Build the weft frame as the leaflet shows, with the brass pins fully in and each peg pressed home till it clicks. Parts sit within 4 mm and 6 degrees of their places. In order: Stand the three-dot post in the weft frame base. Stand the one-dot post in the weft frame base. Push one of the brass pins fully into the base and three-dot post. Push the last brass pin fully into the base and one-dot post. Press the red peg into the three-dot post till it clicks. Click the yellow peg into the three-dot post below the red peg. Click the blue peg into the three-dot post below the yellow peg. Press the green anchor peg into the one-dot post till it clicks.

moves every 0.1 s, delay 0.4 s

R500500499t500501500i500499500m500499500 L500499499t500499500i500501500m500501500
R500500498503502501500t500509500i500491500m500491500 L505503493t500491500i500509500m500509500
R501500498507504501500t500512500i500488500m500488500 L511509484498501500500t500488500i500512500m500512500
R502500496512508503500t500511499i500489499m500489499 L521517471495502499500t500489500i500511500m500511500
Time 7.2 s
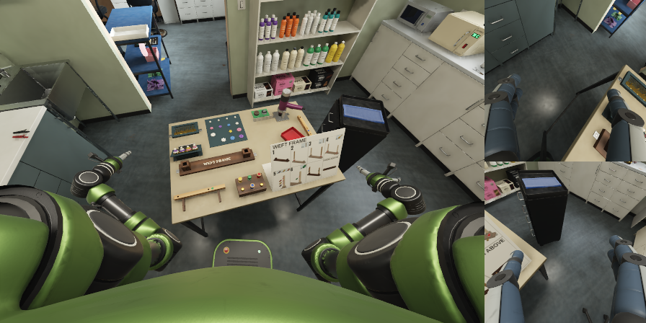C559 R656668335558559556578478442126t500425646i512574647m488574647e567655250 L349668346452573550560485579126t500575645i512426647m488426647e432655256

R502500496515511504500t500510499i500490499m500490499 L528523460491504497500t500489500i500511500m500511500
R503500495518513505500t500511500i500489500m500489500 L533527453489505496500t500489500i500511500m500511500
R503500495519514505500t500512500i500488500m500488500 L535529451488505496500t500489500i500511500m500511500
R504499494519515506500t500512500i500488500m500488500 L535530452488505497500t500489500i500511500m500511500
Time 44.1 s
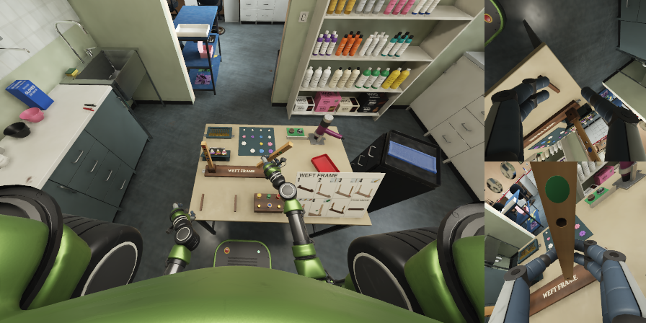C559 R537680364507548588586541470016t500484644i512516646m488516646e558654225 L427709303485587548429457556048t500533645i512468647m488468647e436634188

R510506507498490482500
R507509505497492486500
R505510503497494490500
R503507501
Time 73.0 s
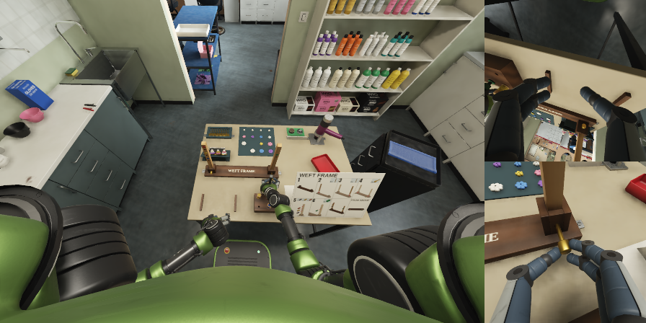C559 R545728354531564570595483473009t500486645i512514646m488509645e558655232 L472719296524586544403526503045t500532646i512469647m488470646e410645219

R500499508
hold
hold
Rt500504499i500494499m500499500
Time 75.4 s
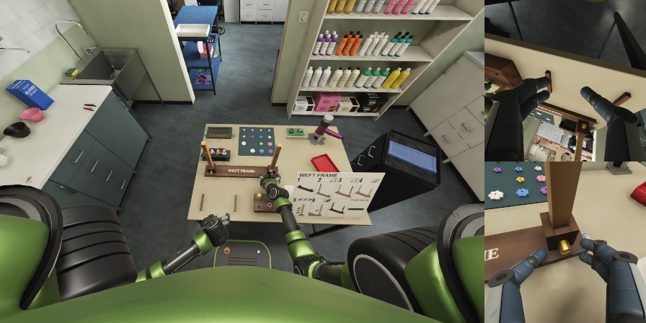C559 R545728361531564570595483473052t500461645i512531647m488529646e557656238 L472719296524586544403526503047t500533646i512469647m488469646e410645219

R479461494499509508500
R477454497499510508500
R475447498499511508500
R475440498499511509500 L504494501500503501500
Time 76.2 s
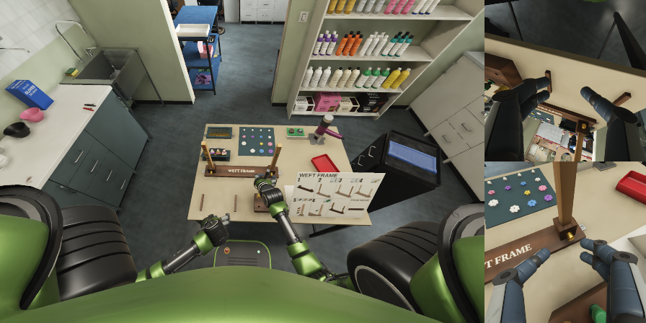C559 R534709351534569564591494459045t500468645i512531647m488530647e562655228 L472719296524586544403526503047t500533646i512469647m488469646e410645219

R507430494499515512500 L559479522500520502500
R523436492499516512500 L563484524500519502500
R538445488499517513500 L565487524500518502500
R551458485499516512500 L566491523500516502500
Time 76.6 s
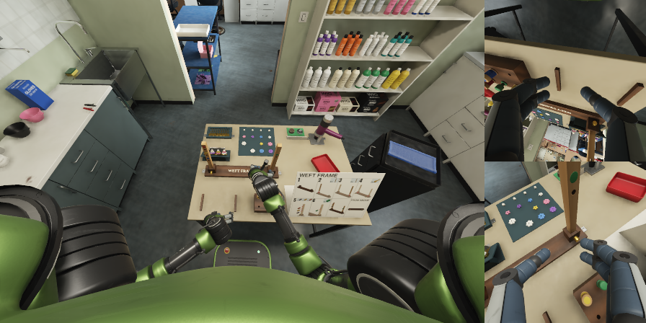C559 R527687350535573559584504446045t500468645i512531647m488530647e563655232 L479713298527587541404524513047t500533646i512469647m488469646e412646222

R561471483499515512500 L566493523500516502500
R566482482499513510500 L566496523500516502500
R569491482499512509500 L566498524500516501500
R569497481499511508500 L565501524500517501500
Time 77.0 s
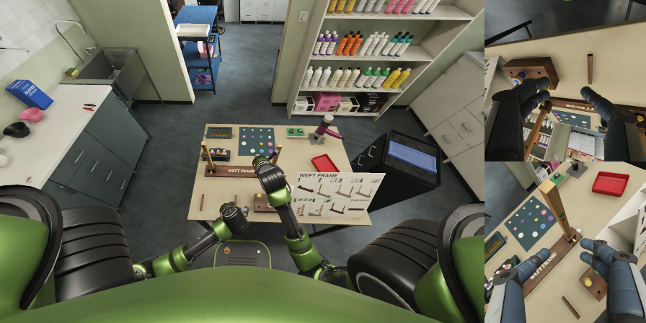C559 R533665348534579552572514432045t500468645i512531647m488530647e561656234 L499707306534588534409522535047t500533646i512469647m488469646e425653233

R569502482499510507500 L565505524500518502500
R569504481500508505500 L561509522500519502500
R569506481500505503500 L554513520500520502500
R569507481500503501500 L542517515500518501500
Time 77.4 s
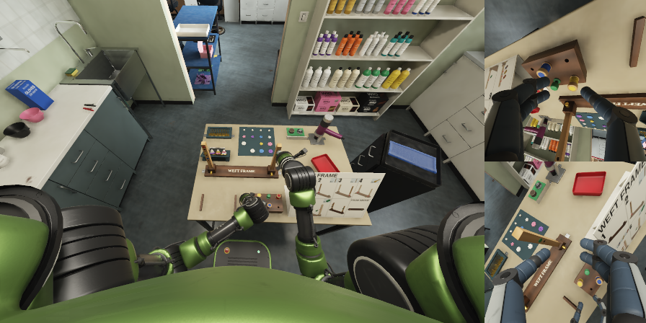C559 R554657342530584545557522421045t500468645i512531647m488530647e558655228 L521705314537589527416520551047t500533646i512469647m488469646e442656245

R568508480 L527518510501514501500
R566505480 L514516505501508500500
R563502480 L506510502501504500500
R555497482
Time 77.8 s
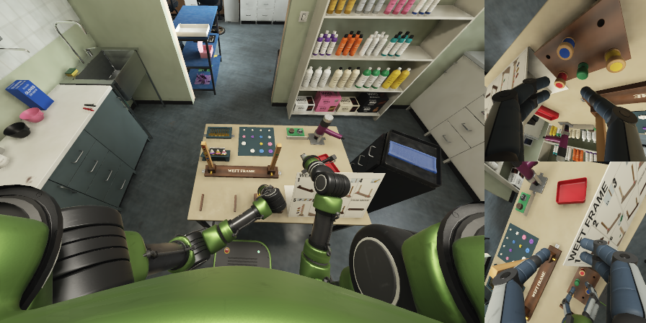C559 R578659336528586542548525416045t500468645i512531647m488530647e550654224 L543708322540590518429518568047t500533646i512469647m488469646e459655255

R543492485
R528491489 L499500499
R514493494
hold
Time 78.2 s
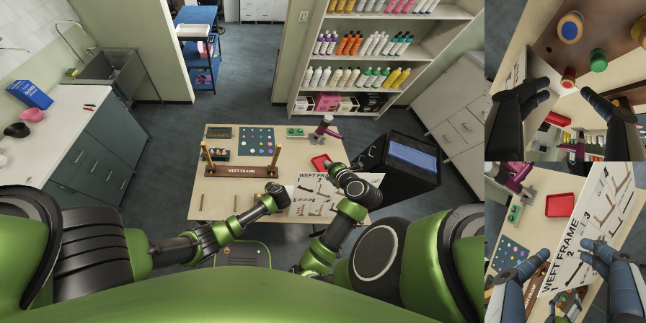C559 R600661330528587542547526415045t500468645i512531647m488530647e545655231 L550714325541590513438517577047t500533646i512469647m488469646e465653259

hold
L499499499
hold
hold
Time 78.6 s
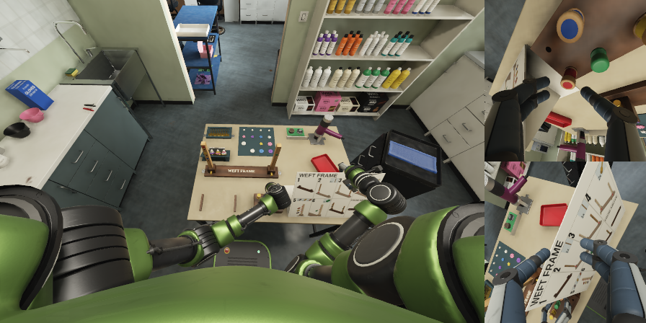C559 R612659327528586542547526415045t500468645i512531647m488530647e548656237 L550714325541590513438517577047t500533646i512469647m488469646e465653259

hold
L499499499
R498499498 L498499499
hold
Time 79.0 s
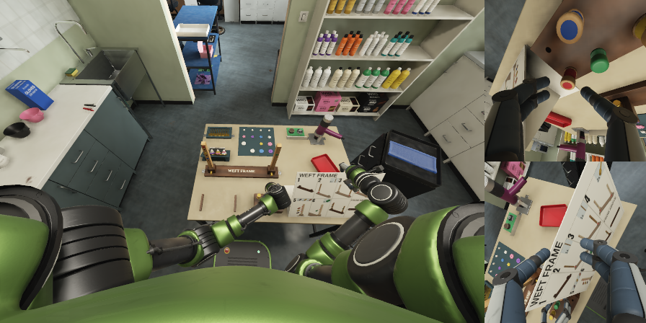C559 R613659327528586541547525415045t500468645i512531647m488530647e549656238 L550714325541590514438517577047t500533646i512469647m488469646e465653259

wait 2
L499499499
hold
L499501499t500495500i500504500m500504500
L499508499t500487500i500512500m500512500
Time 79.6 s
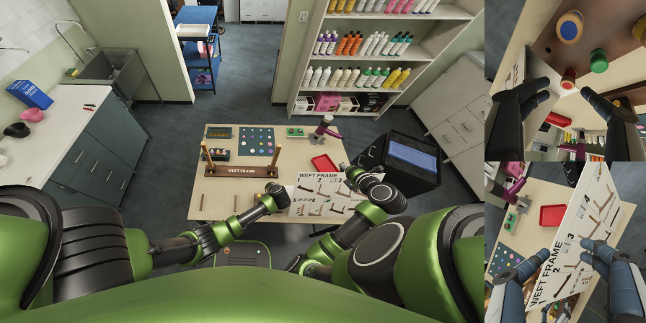C559 R613659326528587541547525415045t500468645i512531647m488530647e549656237 L550714325541590514438517577047t500533646i512469647m488469646e465653259

L498516500499501499500t500487500i500512500
L498520500t500487500i500512500m500512500
L498518500t500494500i500512500m500511500
L499513499t500494500i500505500m500505500
Lt500499500i500505500m500499500
L499504498t500486494i500508496m500509496
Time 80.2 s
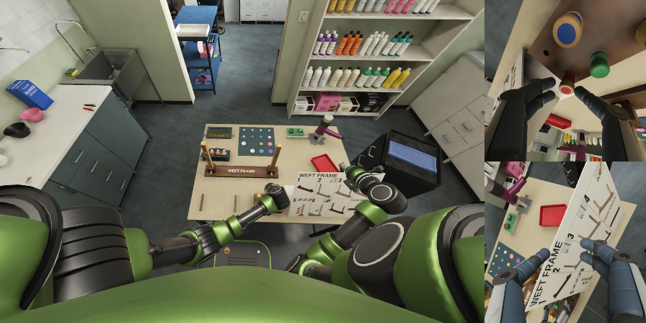C559 R613659326528587541547525415045t500468645i512531647m488530647e549656237 L550718325541590513439517577025t500521646i512479647m488479646e465653259

Lt500478489i500515493m500516493
hold
Lt500478489i500516493m500516493
Lt500475487i500519492m500519492
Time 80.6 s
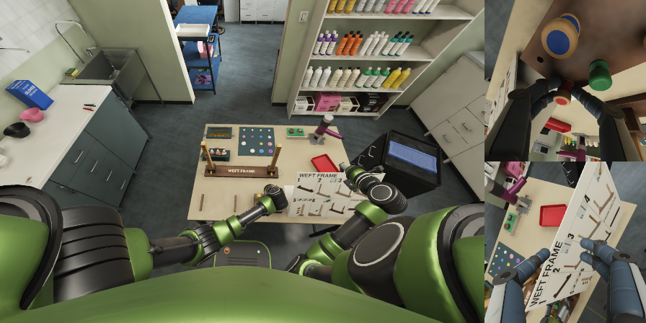C559 R613659326528587541547525415045t500468645i512531647m488530647e549656237 L550722325542590512439518577016t500517646i512485647m488483647e465653259

L499499498t500473485i500521490m500521491
L499496498
L499491498
L500484498
L500479498
